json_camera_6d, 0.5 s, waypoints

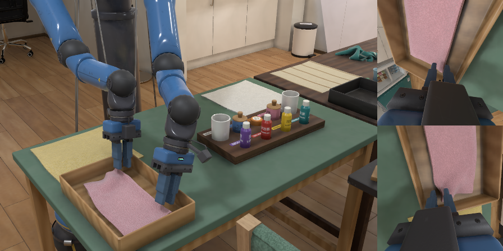R -185 106 1209, -2 98 17, -77 10 -63, 20. L -58 180 1068, -21 97 9, 72 10 68, 20. Base. Camera 1458, -1 -89 -46
{"right": {"position": [-0.185, 0.106, 1.209], "rotation": [0.635, 0.146, -0.759, -0.772, 0.098, -0.628], "gripper": 0.020}, "left": {"position": [-0.058, 0.180, 1.068], "rotation": [-0.656, -0.206, 0.726, 0.725, 0.097, 0.682], "gripper": 0.020}, "base": [0.000, 0.000, 0.000]}

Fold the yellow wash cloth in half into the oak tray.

{"right": {"position": [-0.178, 0.017, 1.169], "rotation": [0.635, 0.147, -0.759, -0.772, 0.098, -0.627], "gripper": 0.020}, "left": {"position": [-0.052, 0.091, 1.028], "rotation": [-0.655, -0.206, 0.727, 0.726, 0.096, 0.681], "gripper": 0.020}, "base": [0.000, 0.000, 0.000]}
